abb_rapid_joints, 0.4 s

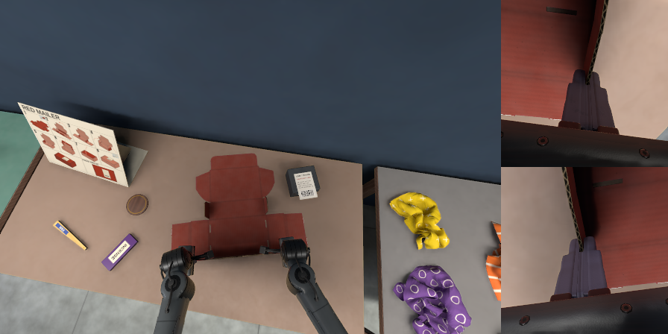R joints -25 4 -25 96 20 -70 88, 228 -131 59, 1 0 -100, 99 13 1, 2. L joints -34 -8 -1 101 18 -66 71, 200 223 58, 0 0 -100, -100 -3 0, 2. Torso joints 669. Base. Head 0 69. Camera 216 0 996, 36 0 -93, 0 -100 0
T_ROB_R: MoveAbsJ [-25.0,4.4,-25.0,96.0,19.9,-69.9,88.5], vmax, fine, tool0;
T_ROB_R: g_MoveTo 2.3;
T_ROB_L: MoveAbsJ [-33.5,-7.7,-1.2,101.0,18.1,-66.2,71.4], vmax, fine, tool0;
T_ROB_L: g_MoveTo 2.5;
Set_torso [669.1];
Set_base [0.0,0.0,0.0];
Set_head [0.0,68.8];

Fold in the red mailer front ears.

T_ROB_R: MoveAbsJ [-18.6,8.8,-28.2,93.2,3.6,-72.5,71.6], vmax, fine, tool0;
T_ROB_R: g_MoveTo 0.0;
T_ROB_L: MoveAbsJ [-28.8,2.5,-9.3,98.6,6.9,-69.8,57.7], vmax, fine, tool0;
T_ROB_L: g_MoveTo 0.0;
Set_torso [667.8];
Set_base [0.1,-0.1,0.0];
